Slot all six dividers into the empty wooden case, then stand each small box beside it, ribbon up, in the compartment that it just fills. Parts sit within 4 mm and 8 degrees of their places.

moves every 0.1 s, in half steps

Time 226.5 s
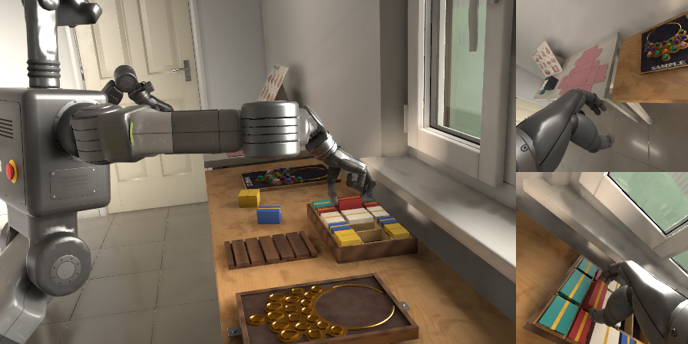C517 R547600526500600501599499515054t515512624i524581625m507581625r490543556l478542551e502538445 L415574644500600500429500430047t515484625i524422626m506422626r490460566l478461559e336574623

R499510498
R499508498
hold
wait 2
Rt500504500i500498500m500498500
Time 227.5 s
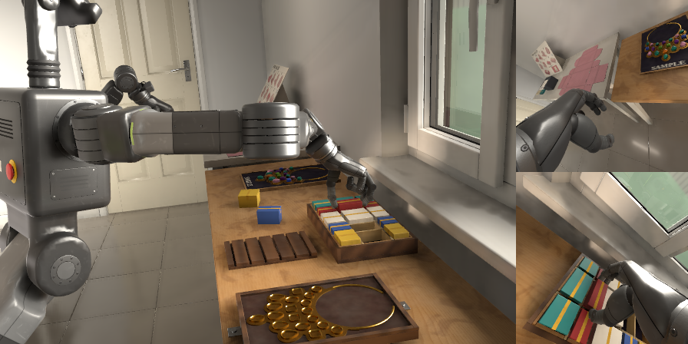C517 R547602526500600501599500515057t515511624i524582625m507582625r490543556l478542551e502539446 L415574644500600500429500430047t515484625i524422625m506422626r490460566l478461559e336574623

R497486500t500497500i500503500m500503500
R492468503m500503500r500499501l500499501
R481450512499502498500r500500503
R450456537500506500500r500499505l501498505e508480531
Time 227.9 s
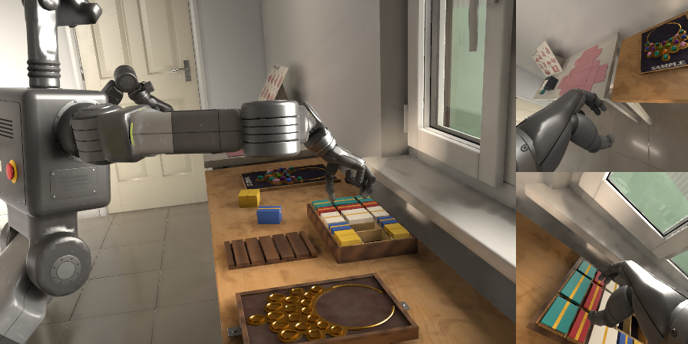C517 R546596527501600501599499514062t515508624i524585625m507586625r490543557l478541551e502537446 L415574644500600500429500430047t515484625i524422625m506422626r490460566l478461559e336574623

R415474563500510500500t500501500m499500500r500497509l501498508e514482559
R396490577498512501500t500506500i499498500m500497500r500498507l501499506e516490582
R391494581498514501500t500502500m500498500r500499505l501500504e514496596
R389498582500514500500t500504500i500498500m500498500r500500501e510498607
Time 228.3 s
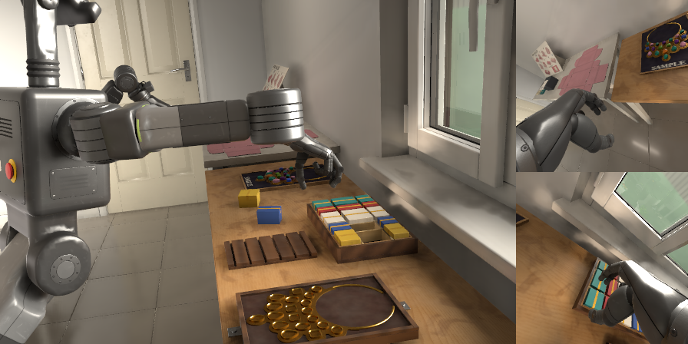C517 R527593541500600501600500506058t515511624i523584625m506584625r490541565l479539559e505535460 L415574645500600500429500430047t515484625i524422625m506422626r490460566l478461559e336574623

R389498582500512500500t500498500r500500501e503498615
R388498581498512501500e493500625
R388498581498512501500t500498500e484502626
R390502579500514500500e474506626
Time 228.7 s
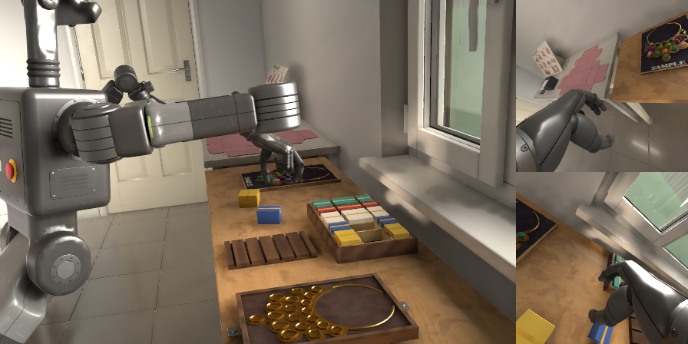C517 R507593556501600500600499498058t515510624i524583625m506584625r490541566l479539559e505535485 L415574645500600500429500430047t515484625i524422625m506422626r490460566l478461559e336574623

R399504575500512500500i500501500e465490618
R415510563501510502500e462480600
R433516547501508502500e464478579
R459522528e474492552
